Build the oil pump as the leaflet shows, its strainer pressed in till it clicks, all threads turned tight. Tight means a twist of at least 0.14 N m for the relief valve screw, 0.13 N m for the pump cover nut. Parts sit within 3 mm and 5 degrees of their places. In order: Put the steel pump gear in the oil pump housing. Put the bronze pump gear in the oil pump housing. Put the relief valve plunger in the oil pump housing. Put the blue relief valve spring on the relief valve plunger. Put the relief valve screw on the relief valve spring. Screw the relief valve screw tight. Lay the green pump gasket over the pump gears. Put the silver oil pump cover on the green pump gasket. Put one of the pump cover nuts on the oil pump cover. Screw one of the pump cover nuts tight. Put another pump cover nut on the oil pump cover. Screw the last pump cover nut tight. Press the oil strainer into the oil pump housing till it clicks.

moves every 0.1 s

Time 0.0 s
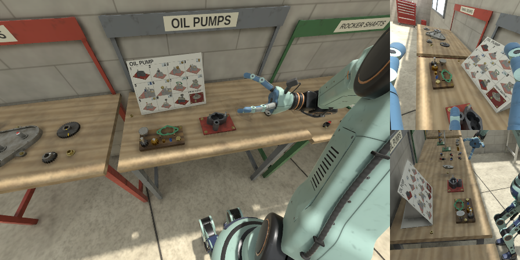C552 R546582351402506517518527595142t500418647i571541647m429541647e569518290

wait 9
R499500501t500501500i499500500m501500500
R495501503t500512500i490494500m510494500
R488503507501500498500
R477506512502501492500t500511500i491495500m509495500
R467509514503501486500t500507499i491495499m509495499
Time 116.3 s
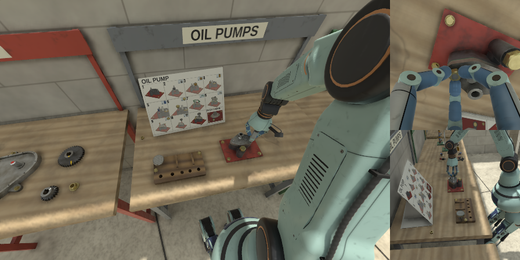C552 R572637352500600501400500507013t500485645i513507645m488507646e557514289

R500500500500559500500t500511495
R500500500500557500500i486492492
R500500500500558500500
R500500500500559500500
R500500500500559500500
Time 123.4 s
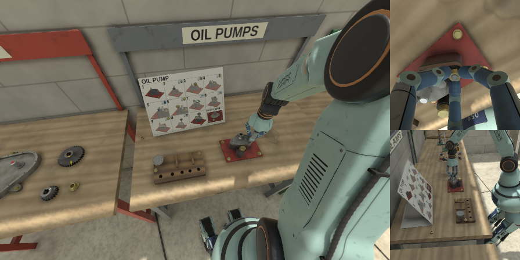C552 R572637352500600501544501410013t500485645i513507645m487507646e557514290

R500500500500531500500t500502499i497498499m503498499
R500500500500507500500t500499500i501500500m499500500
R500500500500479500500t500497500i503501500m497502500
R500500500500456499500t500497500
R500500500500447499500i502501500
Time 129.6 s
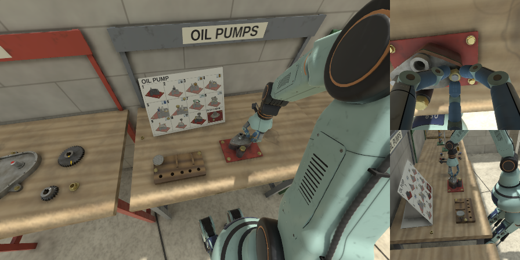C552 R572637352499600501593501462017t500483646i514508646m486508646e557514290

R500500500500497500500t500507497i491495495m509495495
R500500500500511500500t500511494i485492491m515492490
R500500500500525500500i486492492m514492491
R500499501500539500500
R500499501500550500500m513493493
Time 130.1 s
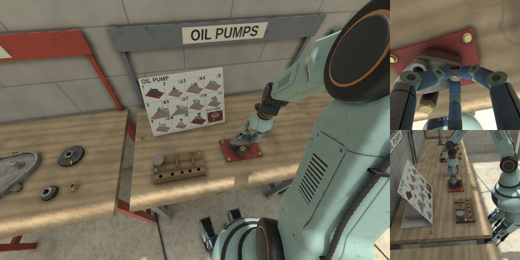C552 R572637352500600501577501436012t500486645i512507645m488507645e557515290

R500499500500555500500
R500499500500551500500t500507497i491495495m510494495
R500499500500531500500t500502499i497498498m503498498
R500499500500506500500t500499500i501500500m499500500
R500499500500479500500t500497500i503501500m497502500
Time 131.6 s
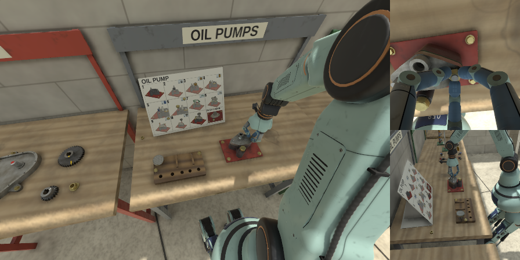C552 R572637352499600501586501450013t500485645i512507645m487507645e557515290

R500500500500550500500
R500499500500555500500m514493493
R500499500500551500500
R500500500500533500500
R500499500500512500500
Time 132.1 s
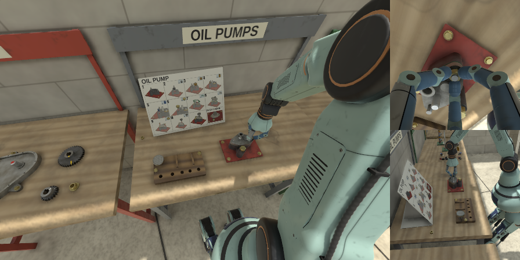C552 R572637352500600501519501402012t500486645i512507645m488507645e557515290

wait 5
R500499501
hold
hold
Rt500507497i491494495m511494494
R500499500500496500500t500502499i497498498m504498498
R500499500500477500500t500499500i501500500m499500500
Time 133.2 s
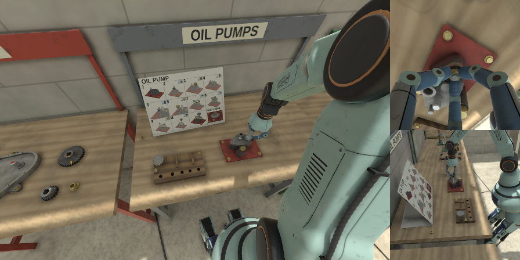C552 R572637352500600500520500402013t500485645i512508645m487507646e557515290

R500499500500456500500t500497500i503501500m497502500
R500499500500446500500i502501500
R500500500500446500500t500499501i500499501m502500500
R500500500500455500500t500505499i493496498m509496497
R500500500500467500500t500510496i487492494m515492493
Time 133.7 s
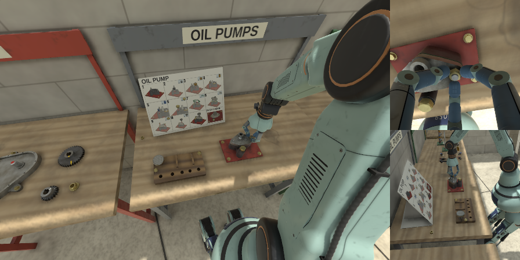C552 R572637352500600500588501453017t500483646i514508646m486508646e557514290

R500500500500483500500t500511495i486491492m516491491
R500500500500497500500t500511495i486491492m516492491
R500500500500512500500
R500500500500525500500i487492492
R500500500500539500500
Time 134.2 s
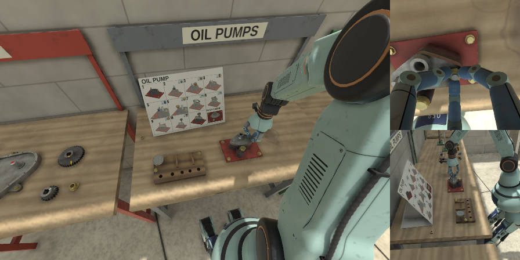C552 R572637352500600500589501455013t500486645i512507645m487506645e557514290

R500500500500550500500
R500500501500554500500
R500500501500550500500t500507497i490494494m512494494
R500500500501532500500t500502499i497498498m504498498
R500500500501508500500t500499500i501500500m499500500
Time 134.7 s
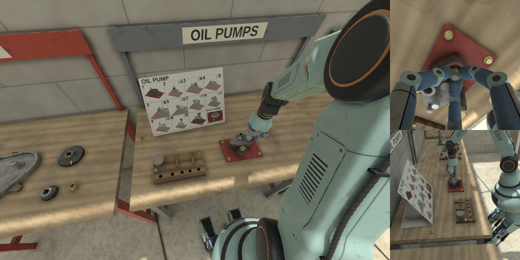C552 R572637352500600501520501402013t500486645i512508645m487507646e557514290

R500500500500479500500t500497500i503501500m497501500
R500500500499456499500t500497500
R500501500499446499500
R500500500500446500500t500502501i499499501m503500501
R500500500500456500500t500501500i498498499m504499499
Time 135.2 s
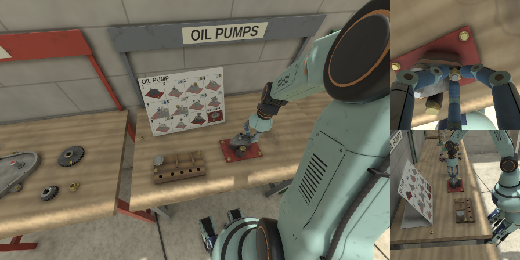C552 R572637352500600501580500440019t500483646i515509646m484508646e557514290

R500500500500468500500t500506498i492495497m510496496
R500500500500483500500t500510495i487492492m515492491
R500500500500497500500t500510495i487492493
R500500500500511500500t500505497i493496496m508495495
R500500500500525500500
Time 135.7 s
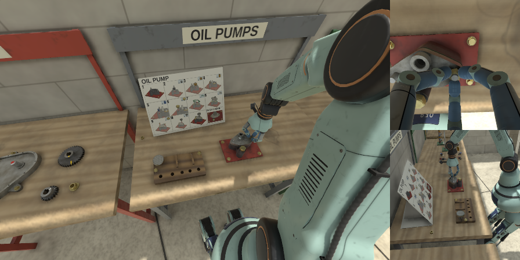C552 R572637352500600501592500460013t500485645i512507645m487507645e557514290

R500499500500539501500
R500499501500549501500t500505498m508496496
R500500501500554500500i492496496m509495495
R500499500500551500500i494496497m507496496
R500499500500532500500t500501499i498498499m503498499
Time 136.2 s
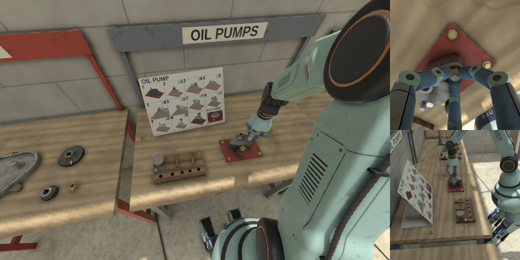C552 R572637352499600501528501404014t500485645i512507645m487507645e557514290

R500500501500507500500t500499500i501500500m499500500
R500500501500479500500t500498500i502501500m498501500
R500500500500457500500t500498500
R500500500500446499500t500499500
R500500500500446499500t500501502i499499502m502500501
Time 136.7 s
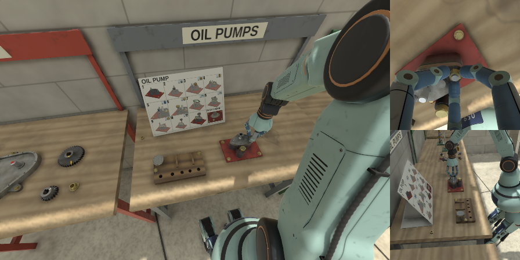C552 R572637352500600501566501425018t500483645i514508645m484508646e557514290

R500500500500456500500m500501501
R500500500500469500500t500502501i498499501m499502500
R500500500500482500500t500501499i497499498m504499498
R500500500500497500500t500506497i492495495m510495495
R500500499500512500500t500510494i487492491m515491492
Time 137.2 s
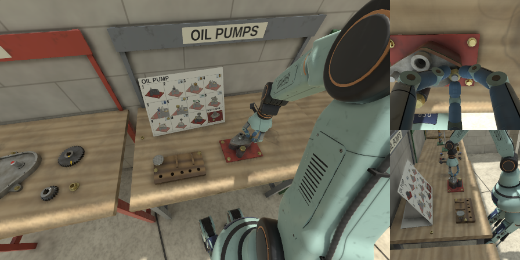C552 R572637352500600501594500466016t500484646i513508646m485509646e557514290

R500500499500524500500t500506496i492495495m510494495
R500499500500539501500t500506497m508495496
R500499500500550501500i491496496
R500499500500554500500t500507497i490496495m509494495
R500499500500552500500t500506497i492496496m508495496
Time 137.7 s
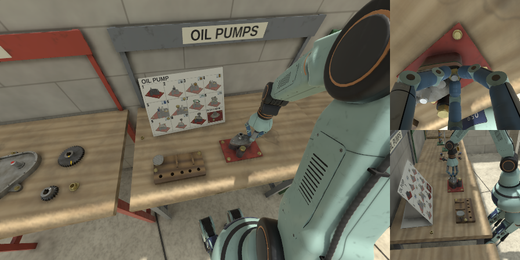C552 R572637352499600501554501416013t500485645i512506645m487507645e557514290

R500499500500532500500t500502499i497499499m503498499
R500500501500507500500t500499500i501500500m499501500
R500500501500478500500t500497500i503501500m498501500
R500500500500456500500
R500500500500448499500
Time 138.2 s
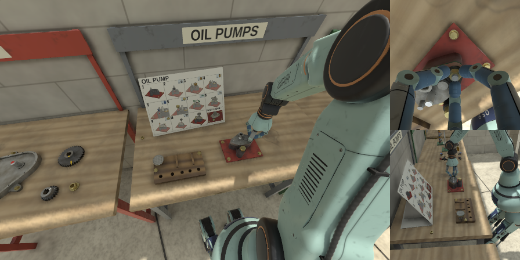C552 R572637352499600500550501413018t500482645i515507645m485508646e557515290

R500500500500447499500t500502501i498500501m502499501
R500500500500455500500m498501501
R500500500500467500500
R500500500500483500500t500501499i498499498m504498498
R500500499500497500500t500505497i492496495m510494495
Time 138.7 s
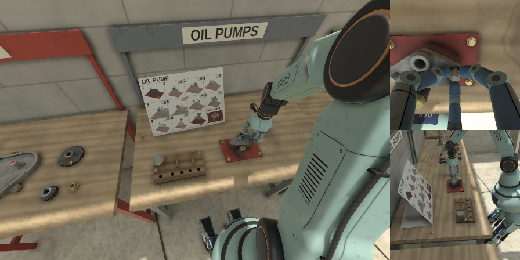C552 R572637352500600501594500466017t500484646i513508646m484509646e557514290

R500500499500512500500t500510495i487492492m516491492
R500500500500525501500t500507497i491495495m509495495
R500499500500539501500t500506497
R500499500500550500500
R500500500500555500500t500506497i491496495m509495495
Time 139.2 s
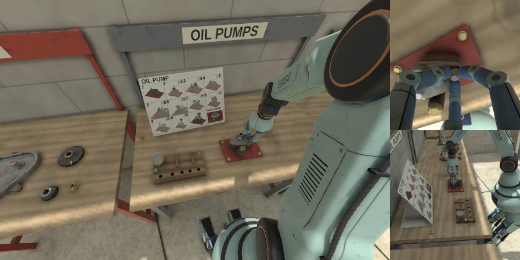C552 R572637352499600501570501428013t500485645i512506645m487507645e557514290

R500500500500551500500t500508496i489495494m511494494
R500499500500532500500t500509496i488494493m512493493
R500499501500511500500i487493493m513492493
hold
hold
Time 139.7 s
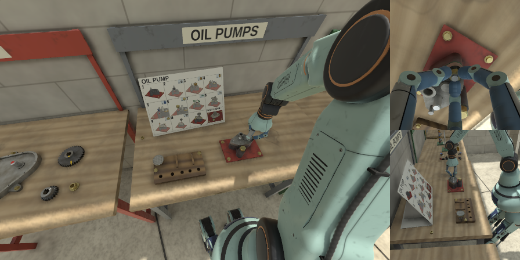C552 R572637352500600501518501402013t500486645i512507645m487507645e557515290

Rt500506497i491494495m510494495
R500499500500496500500t500502499i497498498m504498498
R500500500500477500500t500499500i501501500m499501500
R500500500500456500500t500497500i503502500m497502500
R500500500500446500500
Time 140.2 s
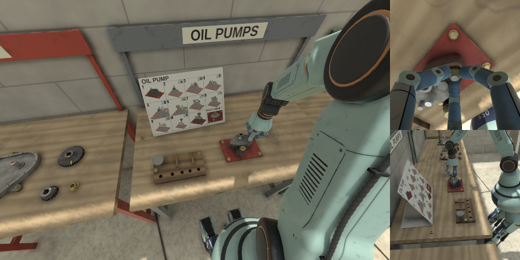C552 R572637352500600501550501413016t500484645i513508645m485508646e557514290

R500500500500447500500t500500501i500499501m501500500
R500500500500456500500t500506499i493495498m508496497
R500500500500468500500t500511496i487492493m515492493
R500500500500483500500t500512494i485491491m516491491
R500500500500497500500t500512494m515492492
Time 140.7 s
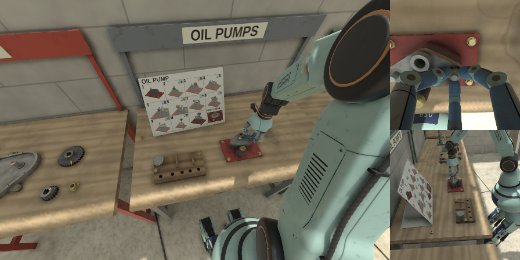C552 R572637352500600501594501466013t500485645i511507645m487507645e557514290

R500500500500512500500
R500500500500524500500t500507497i492494496m509495496
R500500500500539500500
R500500500500550500500
R500500500500554500500i491494495m511494495
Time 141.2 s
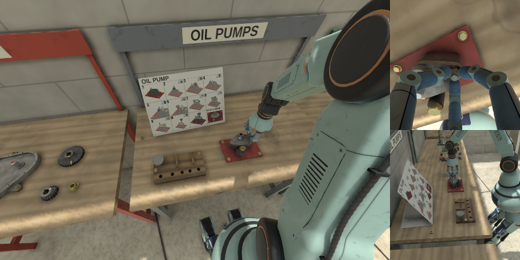C552 R572637352500600501563501422013t500485646i512507645m487507646e557514290

R500500500500552500500t500506497i492495496m509495496
R500500500500532500500t500502499i497498499m503498499
R500500500500507500500t500499500i501501500m499501500
R500500501500479500500t500497500i503502500m497502500
R500501501500457500500t500497500
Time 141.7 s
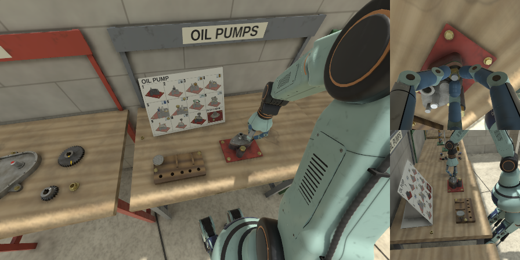C552 R572637352500600500525501403016t500484646i513508646m486508646e557514290

R500501500500446500500
R500500500500447500500t500503501i499499501m503499501
R500499500500455500500t500502500i497498499m504498499
R500500500500467500500t500503501i498498501m503499501
R500500500500483500500t500502498i497498498m504498497
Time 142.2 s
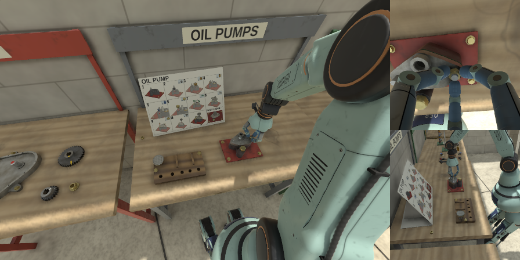C552 R572637352500600500593501462017t500483646i513508646m486508647e557515290

R500500500500497500500t500507496i492495495m510495494
R500500500500512500500t500511494i486492492m515491491
R500500500500525500500m513492492
R500500500501538500500t500509496i490494494m511493494
R500500500501549500500t500506498i492496496m508495496
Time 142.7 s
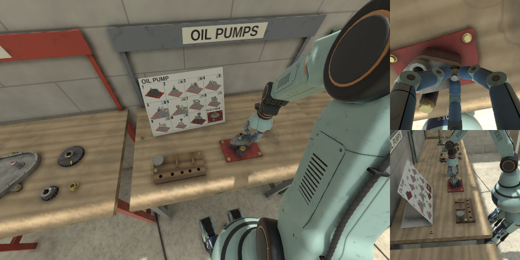C552 R572637352500600501577501437013t500485645i512507645m487507645e557514290

R500499500500555500500t500507497i492495495m509494495
R500500500500552500500t500506497i493496496m508495496
R500500500500532500500t500502499i498498499m503498499
R500500500500508500500t500499500i501500500m499500500
R500500501500478500500t500497500i503502500m497501500
